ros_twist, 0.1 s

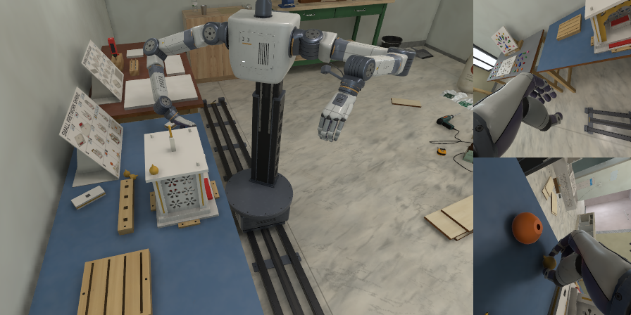R 349 -255 20, 43 31 -85, -58 82 0, 12, tips 15 28 124, 16 66 125, 7 43 64, -10 41 57, -22 41 52. L 501 381 327, 0 0 -100, -94 34 0, 32, tips 15 -23 124, 21 -70 126, 4 -70 125, -13 -70 121, -27 -73 109. Base. Camera 1380 422 895, -72 -30 -63, -38 93 -1

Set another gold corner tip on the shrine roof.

right_twist: {linear: {x: 0.002, y: 0.007, z: 0.096}, angular: {x: -0.10, y: 0.13, z: -0.26}}
right_gripper: {position: 0.000}
right_thumb: {thumb_x: 0.000, thumb_y: 0.030, thumb_z: -0.015}
right_index: {index_x: 0.005, index_y: -0.025, index_z: -0.015}
right_middle: {middle_x: 0.000, middle_y: 0.000, middle_z: 0.000}
right_ring: {ring_x: 0.000, ring_y: 0.000, ring_z: 0.000}
right_little: {little_x: 0.000, little_y: 0.000, little_z: 0.000}
left_twist: {linear: {x: 0.000, y: 0.000, z: 0.000}, angular: {x: 0.00, y: 0.00, z: 0.00}}
left_gripper: {position: 0.032}
left_thumb: {thumb_x: 0.000, thumb_y: 0.000, thumb_z: 0.000}
left_index: {index_x: 0.000, index_y: 0.000, index_z: 0.000}
left_middle: {middle_x: 0.000, middle_y: 0.000, middle_z: 0.000}
left_ring: {ring_x: 0.000, ring_y: 0.000, ring_z: 0.000}
left_little: {little_x: 0.000, little_y: 0.000, little_z: 0.000}
cmd_vel: {linear: {x: 0.000, y: 0.000}, angular: {z: 0.00}}
